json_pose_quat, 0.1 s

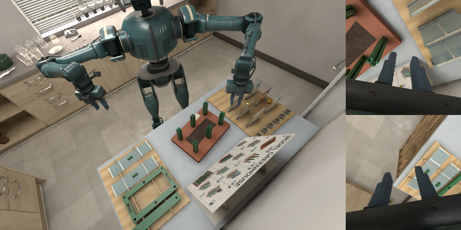R 369 -328 1092, 1 1 -100, 34 94 1, 40. L 481 316 978, 14 -7 -99, 40 92 -1, 26. Base. Camera 930 -43 1641, -59 4 -81, 25 96 -13
{"right": {"position": [0.369, -0.328, 1.092], "rotation": [0.003, 0.172, 0.985, 0.004], "gripper": 0.040}, "left": {"position": [0.481, 0.316, 0.978], "rotation": [0.078, 0.201, 0.976, -0.020], "gripper": 0.026}, "base": [0.000, 0.000, 0.000]}

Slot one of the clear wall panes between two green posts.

{"right": {"position": [0.369, -0.328, 1.093]}, "left": {"position": [0.503, 0.357, 0.975], "rotation": [0.045, 0.352, 0.935, -0.019]}}
